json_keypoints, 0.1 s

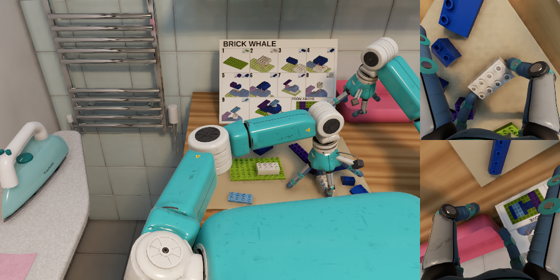R 603 -322 136, 35 -2 -94, 93 13 34, 46, tips 0 -29 124, 96 0 109, 0 30 123, -93 0 112. L 389 -167 26, -2 -18 -98, -99 10 0, 67, tips 0 40 124, 96 0 109, 0 -40 123, -96 0 109. Base. Camera -261 229 667, 81 -10 -58, -13 -99 -1
{"right": {"points": [561.5, -319.4, 248.7, 572.5, -326.4, 125.0, 633.6, -317.7, 147.3], "thumb": [0.0, -29.5, 123.5], "index": [95.7, 0.0, 109.1], "middle": [0.0, 29.5, 123.3], "ring": [-92.7, 0.0, 111.7]}, "left": {"points": [390.3, -146.0, 144.4, 345.2, -162.9, 26.2, 431.8, -171.6, 26.4], "thumb": [0.0, 40.2, 123.5], "index": [95.9, 0.0, 108.7], "middle": [0.0, -40.3, 123.2], "ring": [-96.3, 0.0, 108.5]}, "base": [0.0, 0.0, 0.000]}

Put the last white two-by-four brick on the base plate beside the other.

{"right": {"points": [561.4, -319.3, 248.7, 572.4, -326.3, 125.0, 633.5, -317.6, 147.4], "thumb": [0.0, -29.7, 123.6], "index": [96.7, 0.0, 108.5], "middle": [0.0, 29.9, 123.4], "ring": [-96.2, 0.0, 108.4]}, "left": {"points": [389.8, -146.1, 143.4, 355.0, -164.0, 25.2, 421.0, -170.7, 25.4], "thumb": [0.0, 33.3, 123.5], "index": [96.2, 0.0, 108.4], "middle": [0.0, -34.6, 123.2], "ring": [-96.3, 0.0, 108.7]}, "base": [-0.1, 0.0, 0.000]}
